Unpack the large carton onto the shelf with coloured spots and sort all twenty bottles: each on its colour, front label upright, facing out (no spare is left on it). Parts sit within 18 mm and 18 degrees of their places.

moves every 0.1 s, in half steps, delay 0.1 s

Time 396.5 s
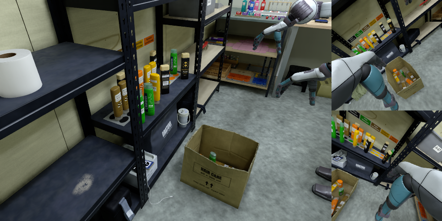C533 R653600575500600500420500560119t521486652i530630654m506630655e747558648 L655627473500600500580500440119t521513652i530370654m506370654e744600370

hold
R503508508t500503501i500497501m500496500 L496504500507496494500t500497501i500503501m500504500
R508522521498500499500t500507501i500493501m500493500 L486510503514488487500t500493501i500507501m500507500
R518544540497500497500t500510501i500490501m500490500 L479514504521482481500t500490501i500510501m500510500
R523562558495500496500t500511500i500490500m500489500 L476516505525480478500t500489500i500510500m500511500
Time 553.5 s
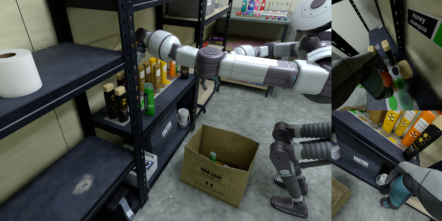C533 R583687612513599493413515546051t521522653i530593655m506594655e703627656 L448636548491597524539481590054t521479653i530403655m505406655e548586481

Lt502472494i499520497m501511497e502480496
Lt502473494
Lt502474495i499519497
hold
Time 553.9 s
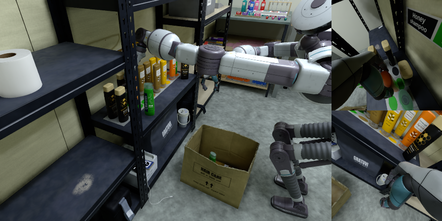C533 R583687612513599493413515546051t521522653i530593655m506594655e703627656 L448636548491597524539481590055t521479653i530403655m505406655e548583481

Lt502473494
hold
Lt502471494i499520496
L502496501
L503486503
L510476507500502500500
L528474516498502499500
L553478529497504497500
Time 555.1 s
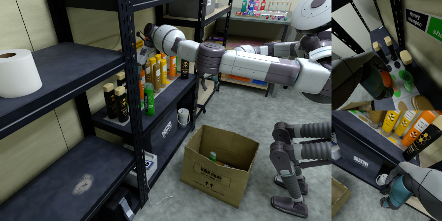C533 R583687612513599493413515546051t521522653i530593655m506594655e703627656 L463632557494597522542483589054t521479653i530403655m505406655e548579478

L600498567506510502500e498498495
L602496566506506501500e501496503
L608494564504504500500e503498512
L608496562e507500525
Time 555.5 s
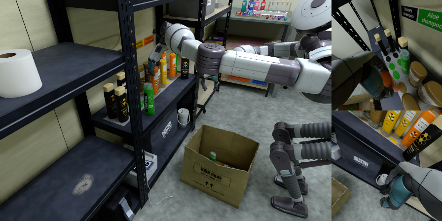C533 R583687612513599493413515546051t521522653i530593655m506594655e703627656 L484632571493597525548482586054t521479653i530403655m505406655e547579477

L602500552498498499500e512480529
L587506542498494499500e514462534
L559510525496494498500e513464525
L533508514e509476519
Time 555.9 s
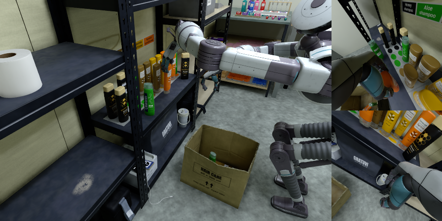C533 R583687612513599493413515546051t521522653i530593655m506594655e703627656 L505633582492597525547482586054t521479653i530403655m505406655e549576482

L513504506499498497500e505488509
hold
hold
hold
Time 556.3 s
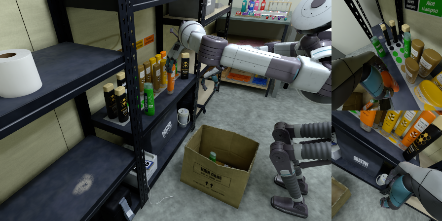C533 R583687612513599493413515546051t521522653i530593655m506594655e703627656 L509634584492597523546483587054t521479653i530403655m505406655e551573484

hold
L501504498
L500512500501500498500
L500514500
L500512500t501478496i499516498m501509498
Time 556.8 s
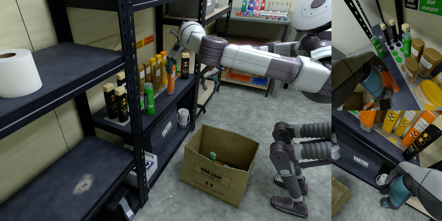C533 R583687612513599493413515546051t521522653i530593655m506594655e703627656 L509635584493597524546482587054t521479653i530403655m505406655e550574484

Lt500492499i500505499m500503499
Lt500501500i500499500m500499500
hold
Li500499500m500499500
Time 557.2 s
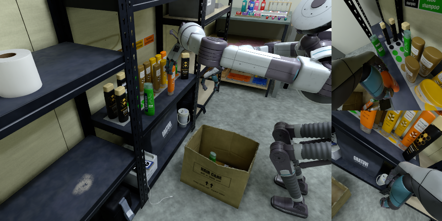C533 R583687612513599493413515546051t521522653i530593655m506594655e703627656 L509637584493597524546482587057t521481653i530401655m505405655e550575484

Lt500501500m500499500
Lt500502500i500497500m500497500
Lt500504500i500496500m500495500
Lm500496500
Lt500502500i500499500m500498500
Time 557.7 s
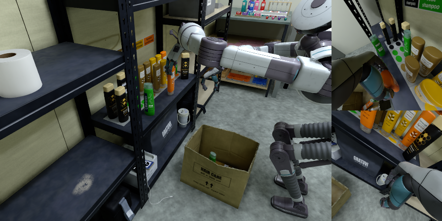C533 R583687612513599493413515546051t521522653i530593655m506594655e703627656 L509637584493597524546482587064t521484653i530397655m505401655e550575484

Li500501500
Li500502500
Li500503500m501500500
Lt500499500
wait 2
Li499502500e497518501
Le496538500
